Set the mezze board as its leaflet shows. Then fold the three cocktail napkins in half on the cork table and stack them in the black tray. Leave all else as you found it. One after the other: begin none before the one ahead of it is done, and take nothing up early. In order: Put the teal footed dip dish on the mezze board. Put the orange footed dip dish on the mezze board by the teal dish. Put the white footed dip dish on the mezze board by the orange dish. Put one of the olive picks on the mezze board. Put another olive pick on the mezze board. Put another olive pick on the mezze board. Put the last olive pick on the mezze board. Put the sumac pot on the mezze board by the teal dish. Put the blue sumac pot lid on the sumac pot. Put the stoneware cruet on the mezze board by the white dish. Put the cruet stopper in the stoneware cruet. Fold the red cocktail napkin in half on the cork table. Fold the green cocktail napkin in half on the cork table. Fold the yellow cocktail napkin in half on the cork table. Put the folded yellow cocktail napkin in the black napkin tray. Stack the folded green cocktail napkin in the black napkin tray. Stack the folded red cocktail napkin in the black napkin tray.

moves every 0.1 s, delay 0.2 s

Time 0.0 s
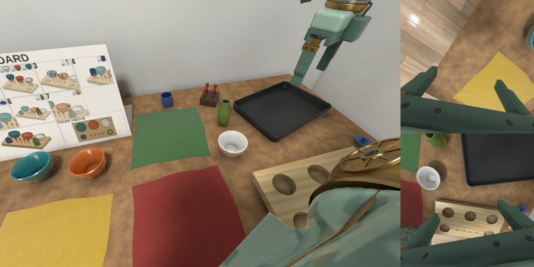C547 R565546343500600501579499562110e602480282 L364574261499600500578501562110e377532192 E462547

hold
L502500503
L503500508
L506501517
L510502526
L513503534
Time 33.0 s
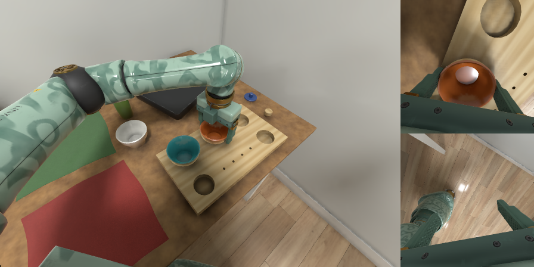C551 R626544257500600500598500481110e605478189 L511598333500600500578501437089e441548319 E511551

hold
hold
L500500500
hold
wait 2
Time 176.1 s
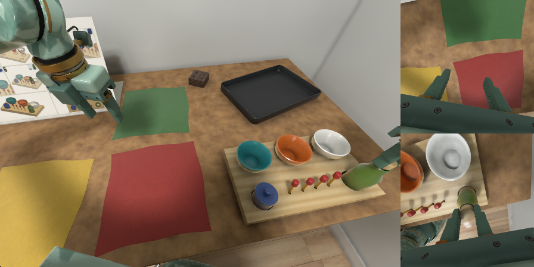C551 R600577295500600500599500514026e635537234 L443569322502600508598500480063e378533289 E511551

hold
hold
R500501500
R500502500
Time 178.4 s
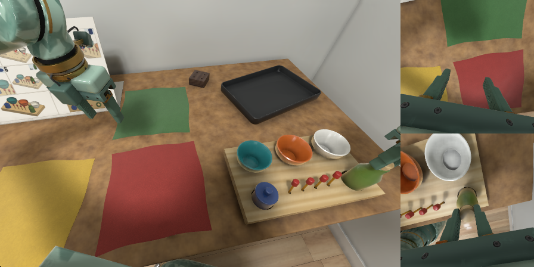C551 R601578296500600501599500514026e636538234 L443569322502600508598500480063e379533290 E511551

R500505499
R500502499
R499499499
R499498500
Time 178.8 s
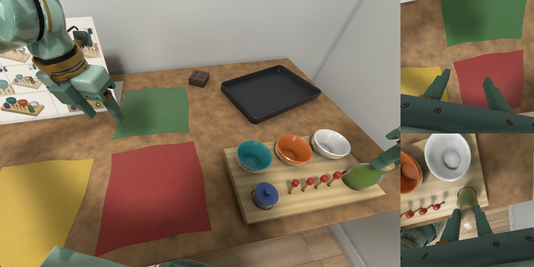C551 R601578295500600501599500514026e636538234 L443569322502600508598500480063e379533290 E511551

R500496500
hold
hold
hold
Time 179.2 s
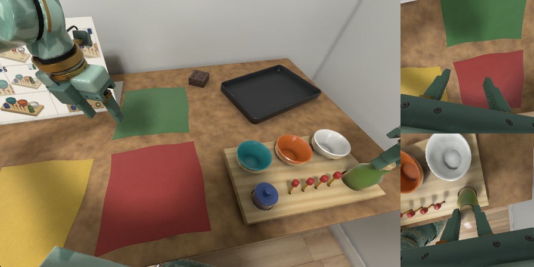C551 R600577295500600500599500514026e636538234 L443569322502600508598500480063e378533289 E511551

R499501500
R499502500
R500503499
R500504499
R500504499
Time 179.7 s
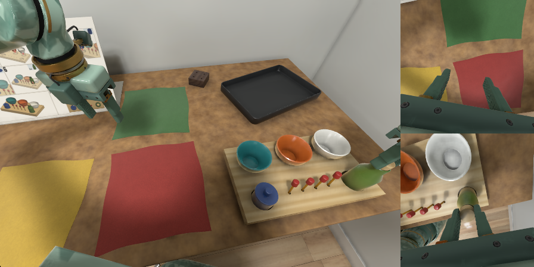C551 R600578295500600500599500514026e636538234 L443569322502600508598500480063e378533289 E511551

R500505500
R500507500
R500509500
R500510500
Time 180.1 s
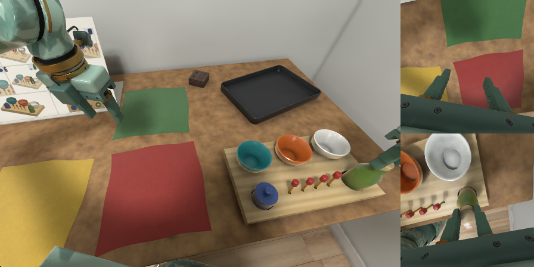C551 R601578295500600501599500514026e636538234 L443569322502600508598500480063e379533290 E511551

R500512500
R500514500
R500516500
R500517500
R500518500
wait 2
R500516500
R500513500
R500509500
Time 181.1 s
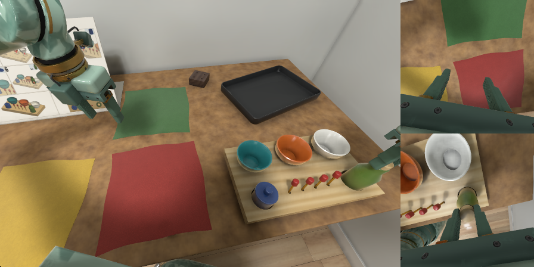C551 R601578296500600501599500514026e636538234 L443569322502600509598500480063e379533290 E511551

R500505500
R500502500
R500500500
hold
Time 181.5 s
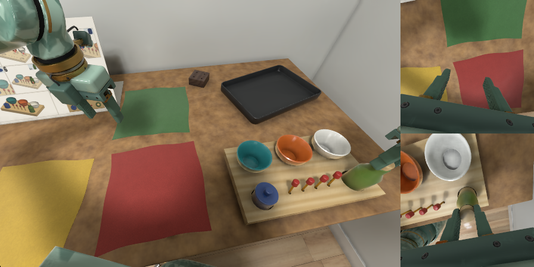C551 R600578295500600500599500514026e636538234 L443569322502600508598500480063e379533290 E511551

hold
R500500499500500500524
hold
hold
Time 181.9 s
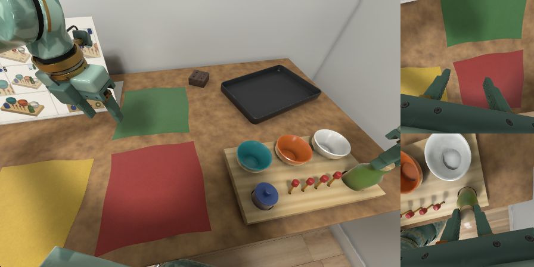C551 R600578295500600500599500514027e636538234 L443569322502600508598500480063e378533289 E511551

hold
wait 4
R499494500
R499487500
R500477500
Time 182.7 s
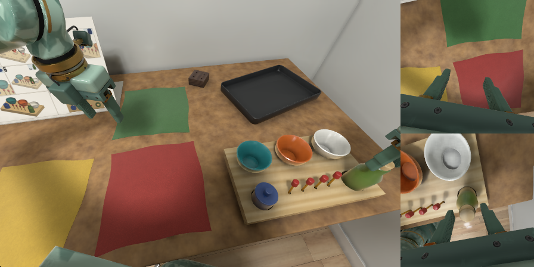C551 R600578295500600500599500514050e636538234 L443569322502600508598500480063e378533289 E511551

R498469501
R489467504501503500500
R478471508502505500500
R467482511503507500500
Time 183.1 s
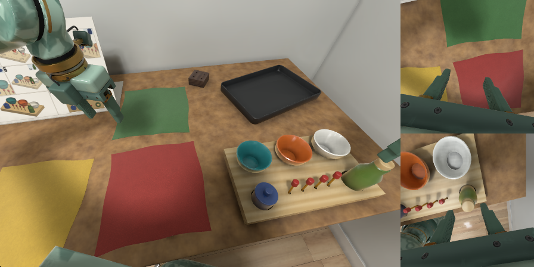C551 R599568296500600501599500514050e635534235 L443569322502600508598500480063e378533289 E511551

R461492513504508500500
R461497513504508500500
R466498512504507500500
R475499509503505501500
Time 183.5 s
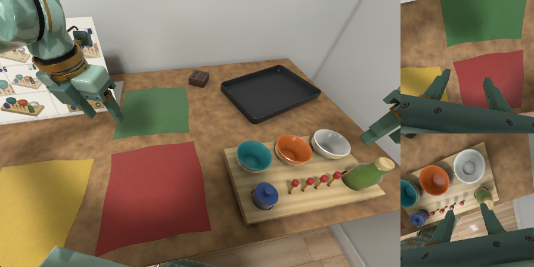C551 R586561300500600505600500503050e632529245 L443569322502600508598500480063e378533289 E511551

R484499505502503501500e494501512
R492499502e497504507
Re499503503
hold
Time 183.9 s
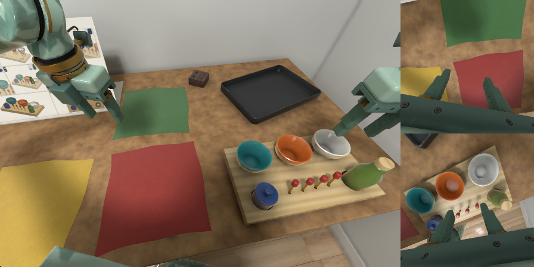C551 R576561304500600509600500496050e628528254 L443569322502600508598500480063e378533289 E511551

hold
B499500501
B494500509
B485501524
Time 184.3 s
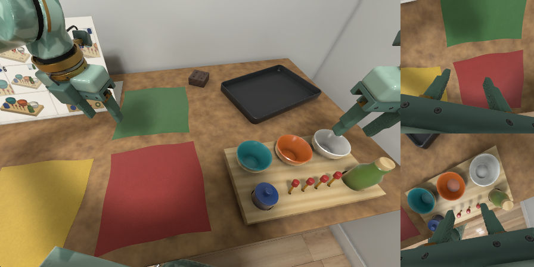C551 R576560304500600509600500497050e628528254 L443569322502600508598500480063e378533289 E511551

B474501541
B465501556
B459500565
B456500570
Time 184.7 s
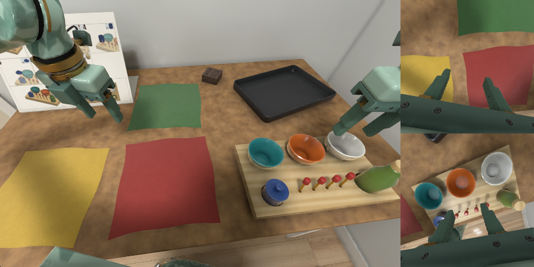C551 R576561304500600509600500497050e629528253 L443569322502600508598500480063e381533293 E511551

B456500568
B460500562
B467501552
B477501538
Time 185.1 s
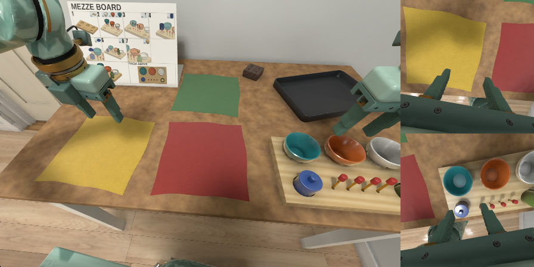C551 R576560304500600509600500497050e630528254 L443569322502600508598500480063e381533294 E511551

B488501520
hold
hold
hold
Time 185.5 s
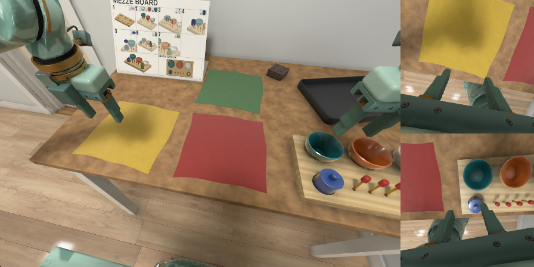C551 R576560304500600509600500497050e628528255 L443569322502600509598500480063e379533290 E511552

hold
hold
hold
hold
